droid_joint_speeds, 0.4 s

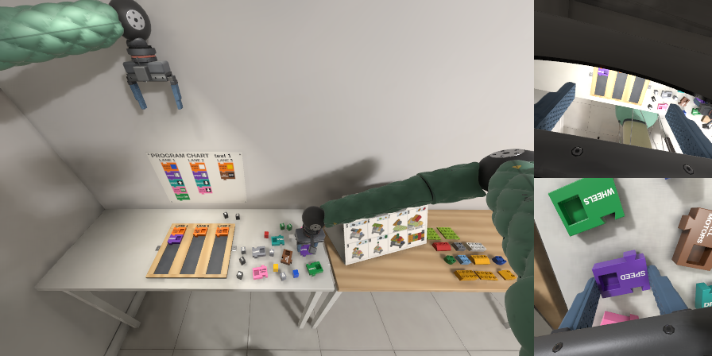R joints 87 43 -125 121 -114 60 79, 565 -171 24, 0 0 -100, -11 99 0, 57. L joints 121 55 -104 100 109 -98 44, 756 351 575, 0 0 -100, 0 -100 0, 110. Torso joints 749. Camera 150 2 760, 77 0 -63, 0 -100 0

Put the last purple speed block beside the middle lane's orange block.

[0.11, -0.05, 0.08, 0.08, 0.14, 0.10, 0.05, 0.57, 0.00, 0.00, 0.00, 0.00, 0.00, 0.00, 0.00, 0.00, 0.000]
